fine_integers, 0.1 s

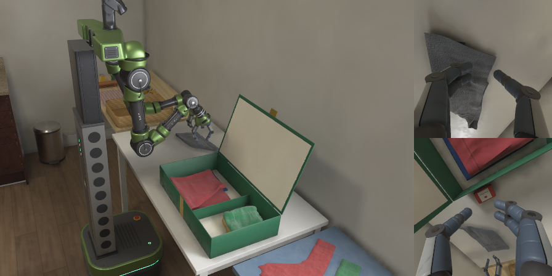R 452 -230 218, 1 0 -100, -92 38 -1, 39, tips 0 -28 146, 12 27 147, -12 27 147. L 615 202 74, 0 0 -100, 98 21 0, 37, tips 0 28 146, 12 -26 147, -12 -27 146. Base. Camera -389 -1829 1185, 42 77 -47, 89 -46 5
45169,-23036,21849,-17419,26013,-46,3880,0,-2849,14562,1151,2747,14652,-1152,2734,14659,61477,20153,7387,19739,24435,55,3707,0,2775,14552,1152,-2624,14678,-1152,-2660,14633,0,0,0

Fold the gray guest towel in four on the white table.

46021,-22030,21740,-17593,25905,-35,4056,0,-2949,14562,1152,2778,14646,-1151,2758,14650,61466,20150,7265,19682,24485,50,3283,0,2375,14502,1152,-2274,14628,-1152,-2410,14633,4,-1,1
